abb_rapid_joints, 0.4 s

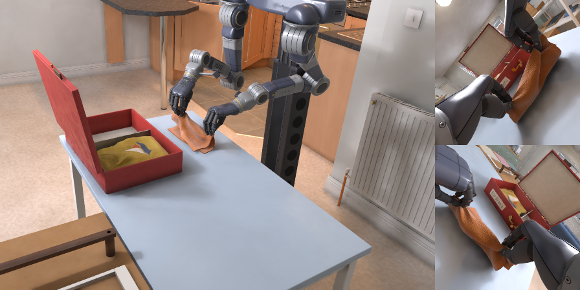R joints -6 -2 -16 119 2 -74 -8, 408 -54 86, 12 1 -99, 87 49 11, 1, tips 14 37 125, 21 53 126, 5 54 126, -13 47 122, -28 49 110. L joints 21 -42 -28 123 -3 -23 -29, 367 104 65, 45 6 -89, -86 29 -42, 0, tips 14 -42 124, 18 -56 125, 4 -56 127, -13 -48 122, -27 -51 109. Torso joints 584. Base. Camera 1127 1302 776, -49 -73 -48, -85 53 6
T_ROB_R: MoveAbsJ [-6.2,-1.8,-15.7,119.1,2.4,-74.1,-8.2], vmax, fine, tool0;
T_ROB_R: g_MoveTo 1.1;
T_ROB_R: Set_thumb [14.2,37.0,125.3];
T_ROB_R: Set_index [21.4,52.7,126.3];
T_ROB_R: Set_middle [4.6,53.6,126.5];
T_ROB_R: Set_ring [-13.0,47.5,121.8];
T_ROB_R: Set_little [-27.8,49.3,109.6];
T_ROB_L: MoveAbsJ [21.5,-41.9,-27.6,123.1,-2.8,-23.2,-28.9], vmax, fine, tool0;
T_ROB_L: g_MoveTo 0.0;
T_ROB_L: Set_thumb [13.7,-42.2,123.7];
T_ROB_L: Set_index [18.2,-56.3,125.1];
T_ROB_L: Set_middle [4.0,-55.6,127.1];
T_ROB_L: Set_ring [-12.6,-48.1,121.6];
T_ROB_L: Set_little [-27.4,-50.5,109.3];
Set_torso [583.8];
Set_base [0.0,0.0,0.0];

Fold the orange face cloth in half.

T_ROB_R: MoveAbsJ [-5.6,1.9,-15.1,114.9,5.6,-73.0,-11.4], vmax, fine, tool0;
T_ROB_R: g_MoveTo 0.0;
T_ROB_R: Set_thumb [20.1,76.4,105.3];
T_ROB_R: Set_index [18.9,29.9,115.4];
T_ROB_R: Set_middle [4.9,41.0,120.0];
T_ROB_R: Set_ring [-12.9,48.1,121.7];
T_ROB_R: Set_little [-27.9,49.2,109.6];
T_ROB_L: MoveAbsJ [26.8,-30.9,-33.6,126.5,-3.9,-41.4,-26.1], vmax, fine, tool0;
T_ROB_L: Set_thumb [19.8,-75.0,105.3];
T_ROB_L: Set_index [19.6,-37.3,117.1];
T_ROB_L: Set_middle [5.0,-42.1,119.7];
T_ROB_L: Set_ring [-12.6,-48.5,121.6];
T_ROB_L: Set_little [-27.5,-50.6,109.2];
Set_base [0.1,0.1,0.0];
